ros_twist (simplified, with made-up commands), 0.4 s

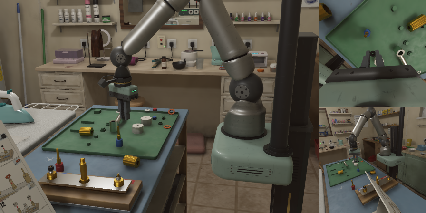R 477 55 105, 0 0 -100, 89 -45 0, 15. Base. Camera 48 1176 538, 24 -92 -32, -97 -24 -3

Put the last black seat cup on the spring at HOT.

twist: {linear: {x: -0.070, y: 0.231, z: 0.019}, angular: {x: 0.00, y: 0.00, z: 0.12}}
gripper: {position: 0.010}
cmd_vel: {linear: {x: 0.000, y: 0.000}, angular: {z: 0.000}}
